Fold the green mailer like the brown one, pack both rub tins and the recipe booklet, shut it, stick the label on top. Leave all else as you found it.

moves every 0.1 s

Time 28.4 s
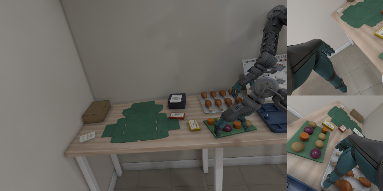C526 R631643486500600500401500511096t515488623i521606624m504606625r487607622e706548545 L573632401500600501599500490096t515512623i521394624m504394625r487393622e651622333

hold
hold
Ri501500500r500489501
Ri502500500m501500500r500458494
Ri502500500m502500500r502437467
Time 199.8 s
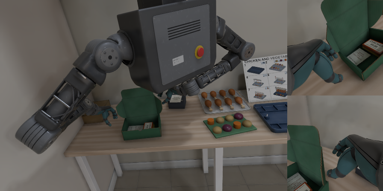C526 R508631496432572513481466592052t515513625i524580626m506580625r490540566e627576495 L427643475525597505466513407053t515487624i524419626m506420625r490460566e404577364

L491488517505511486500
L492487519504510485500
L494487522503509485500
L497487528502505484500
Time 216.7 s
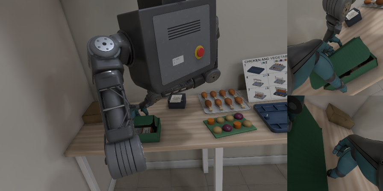C526 R472661498493600505422491562052t516513625i524580625m506580625r490540566e584602499 L466638454500600506484506401096t515512623i521394624m505394625r487393621e475590339

hold
hold
Lm501501500
hold
hold
hold
hold
Lm500501500
hold
hold
hold
Lm499501500
Lm499501501
hold
hold
hold
hold
Lm500501500
hold
hold
hold
hold
hold
hold
hold
hold
Lm500500499
hold
hold
hold
Lm500500501
hold
hold
hold
hold
hold
Lm500501500
hold
hold
hold
Lm501501500
hold
hold
Lm500501500
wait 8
Lm499500500
hold
hold
Lm500501500
hold
hold
hold
hold
hold
hold
hold
Lm501500501
hold
hold
Lm500501500
hold
hold
hold
hold
hold
hold
hold
Lm499501500
hold
hold
hold
hold
hold
hold
hold
Lm501501499
L500500502497501500500t500485502i500515502m501500500r500510500
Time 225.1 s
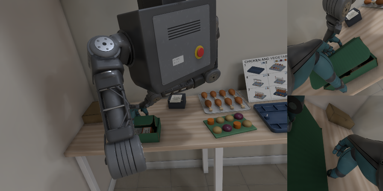C526 R472661498493600505422491562052t516513625i524580625m506580625r490540566e584602499 L466638454500600505484505401096t515512623i521394624m504394625r487394621e475590339

R501500499500501500500 L499498508492503501500t500483502i500518502r500513500
R501500498500503500500 L498497514487504502500t500485501i500503501r500512500
R501500498500503500500 L497496516485505503500t500490500r500512500
R500500497500504500500 L498497515486505503500t500490500r500513500
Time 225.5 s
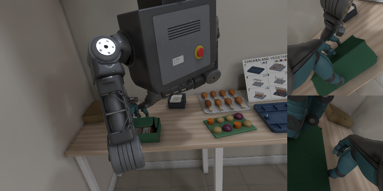C526 R472661497493600506424491564052t516513625i524580625m506580625r490540566e584603498 L465637459496599488478487403080t515492625i521401625m504394625r487412621e472600352

R501500496500505500500 L499500512491503502500t500488500r500512500e487518531
R501500495500505500500 L501503509495501500500t500496499i500505500m500503500r500489500e487510518
L501504507t500501500i500502500m500502500r500496501e486506510
L501504507501500500500t500503500i500511500m500512500r500505500e489502503
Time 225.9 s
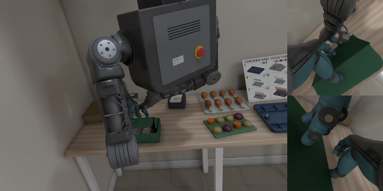C526 R473661496494600506427491568051t515514625i524580625m506580625r490540566e583604496 L466637463495598481476481405074t515489625i521404626m504396625r487411622e467605361

L499507501506500499500t500502500i500511500m500512500
L499508496510500498500t500502500i500511500m500512500r500510499
Rt500499499 L499508494513500497500t499502500i500511500m500512500
L499507495514501497500i500510500m500512500
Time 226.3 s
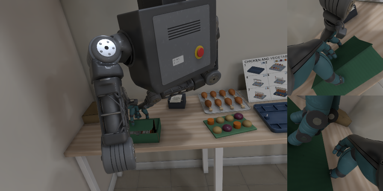C526 R473661496494600506427491568051t515514624i524580625m506580625r490540566e583604496 L465640462499600495476495403062t516494625i521420626m505413625r487423621e466601354

L499507494514501497500t499501500i500505500m499512500
Rt501498500 L499507495515500497500t500495500i500502500m499500500r500499500
L499508496515500496500t500492500i500502500m500497500
L499507496514500496500t500490500i500504500m500498500r500501500
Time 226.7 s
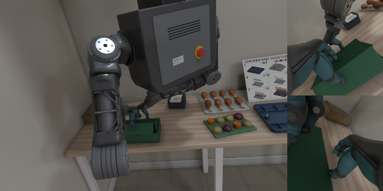C526 R473661496494600506427491568051t514514624i524580625m506580625r490540566e583604496 L465643460504599515476515404057t515493625i521424626m504417625r487423621e463593342

L499505498514500497500t500490500m500501500r500502500
L500505500513500497500i500502499
Rt502498501 L500504501513500497500m500501499
Rt503498501 L501504502513500497500
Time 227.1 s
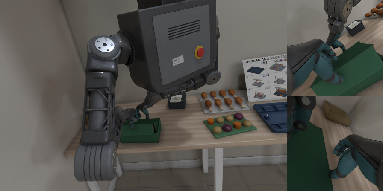C526 R473661496494600506427491568052t513513624i524580625m506580625r490540566e583604496 L465645460508594532477533408052t514490625i521427625m504419625r487425621e456587336

R500500499 L501504502513501497500
Rt505499500 L501504502512501497500
Rt505499500 L501503503512500497500
Rt506499500 L502503502511500497500
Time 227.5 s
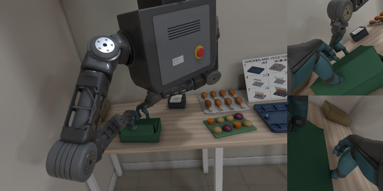C526 R473661496494600506427491568052t512513624i524580625m506580625r490540566e583604496 L464645461511588547479548415055t513493624i521427625m504419625r487425621e442582335

Rt507499500 L501503502507500498500
Rt508499500
hold
Rt509499500
Rt509498501
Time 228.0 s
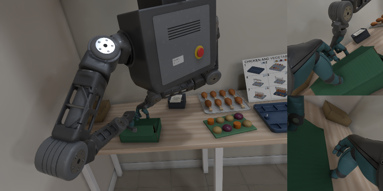C526 R473661496494600506427491567051t513514624i524580625m506580625r490540566e584604496 L464646461512586550479551417055t513493624i521427625m504419625r487425621e435580336

hold
Rt509498501
Rt510498500
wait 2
Rt510498500
hold
L503502505505502498500
Rt510498500 L501507504511504497500
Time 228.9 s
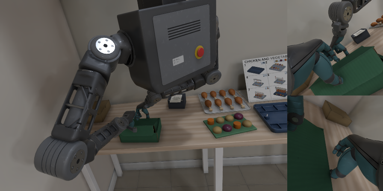C526 R473661497494600506427491567051t514514624i524580625m506580625r490540566e584604496 L465646461513585551479553418057t511495624i521427625m504419625r487425621e432580338

L495511500512504497500
Rt511498500 L494514499507503498500
L499513501500503499500
Rt511497500 L502508504493502502500
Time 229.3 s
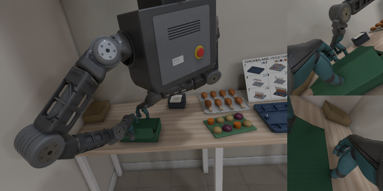C526 R473661497494600506427491567050t514515624i524580625m506580625r490540566e584604496 L462650460517581557477559423056t514494624i521427625m504419625r487425621e415575347

L505502507487501504500
L507498506485501504500
L504497502486500504500
Rt510497500 L499498501492500503500
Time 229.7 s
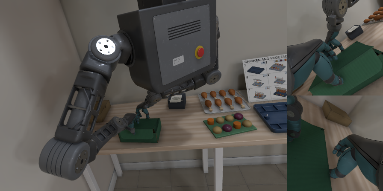C526 R473661497494600506427491567052t517513624i524580625m506580625r490540566e584604496 L464651460512591540473541413056t512494624i521427625m504419625r487425621e438584338

Rt508497500 L499500501497500501500
hold
Rt505498500
hold
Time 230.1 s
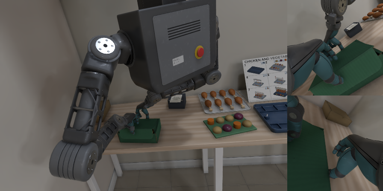C526 R473661496494600506427491567053t518512624i524580625m506580625r490540566e584604496 L463651460511592537472539412055t513493624i521427625m504419625r487425621e442584337

Rt500506500i500493500m500493499 L501500501499500500500
Rt498504500i500498500m500498499 L501500499494500501500t502492500i500497501m500500501r500498500
R500497499500502500500t499517498i499493499m500493498r500501498 L500501496489500503500t502495500i500493501m500499501r500494500
R504486507500504500500t501529493i499487498m500487497r500500497 L500503494488500504500t501499500i500491501m500498501r500492500
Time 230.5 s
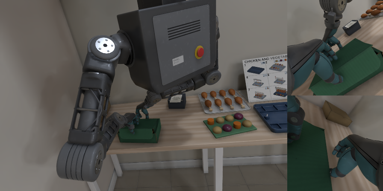C526 R473660496494600506427491568041t516519624i523575625m506576624r490540565e583604496 L463651459509595530472531409053t514489624i521424626m504418625r487423621e447586337

R506473513500506500500t503535488i499482496m499482495r500500497 L499505494489500503500t501500500i500493500
R505463512500505500500t502526490i499484496m499484496r500500497 L498508495492500502500m500499500
R501462505t498484506i501505502m500505503r500500503e499496508 L499511496
R500475501t497474510i501510504 L500514496r500499500
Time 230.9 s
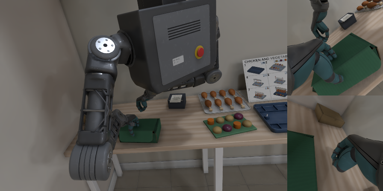C526 R474647499494600506431491572000t517547617i523560623m506559621r490540563e585603498 L462654456506598519470520407058t515489624i521417626m504415626r487417621e452588338

R500490500m501510504 L500513497500500500500
L500509498m500503500
L500507498499500500500
Lm500504500
